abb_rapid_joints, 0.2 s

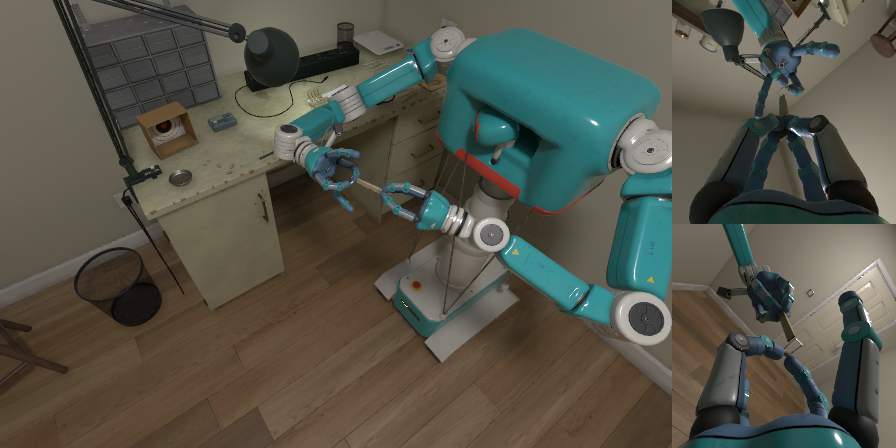R joints 57 33 -31 69 139 -73 9, 531 -68 1002, -19 98 2, 98 19 7, 6, tips 0 -9 111, 76 0 122, 0 10 111, -75 0 122. L joints 47 42 -47 117 10 -14 48, 496 5 1012, 51 -85 12, 10 -8 -99, 4, tips 0 8 123, 5 0 122, 0 -9 123, -5 0 123. Torso joints 359. Camera 881 372 1540, -37 -52 -77, -82 57 1
T_ROB_R: MoveAbsJ [56.6,33.1,-30.6,68.7,139.2,-73.2,9.3], vmax, fine, tool0;
T_ROB_R: g_MoveTo 5.7;
T_ROB_R: Set_thumb [0.0,-9.5,110.8];
T_ROB_R: Set_index [75.7,0.0,121.7];
T_ROB_R: Set_middle [0.0,9.6,110.9];
T_ROB_R: Set_ring [-74.9,0.0,121.7];
T_ROB_L: MoveAbsJ [46.6,41.9,-46.8,117.2,10.0,-13.9,48.0], vmax, fine, tool0;
T_ROB_L: g_MoveTo 3.5;
T_ROB_L: Set_thumb [0.0,8.3,122.5];
T_ROB_L: Set_index [5.4,0.0,122.2];
T_ROB_L: Set_middle [0.0,-8.6,122.9];
T_ROB_L: Set_ring [-5.2,0.0,123.0];
Set_torso [359.4];

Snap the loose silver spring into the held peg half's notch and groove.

T_ROB_R: MoveAbsJ [56.4,32.1,-30.2,68.4,139.7,-73.5,8.6], vmax, fine, tool0;
T_ROB_R: g_MoveTo 0.0;
T_ROB_R: Set_thumb [0.0,-4.8,107.7];
T_ROB_R: Set_index [75.8,0.0,121.6];
T_ROB_R: Set_middle [0.0,2.9,106.4];
T_ROB_R: Set_ring [-75.0,0.0,121.6];
T_ROB_L: g_MoveTo 0.0;
T_ROB_L: Set_thumb [-2.0,-14.7,105.5];
T_ROB_L: Set_index [-24.6,-5.0,95.3];
T_ROB_L: Set_middle [-3.0,28.4,88.9];
T_ROB_L: Set_ring [29.8,-4.0,89.0];
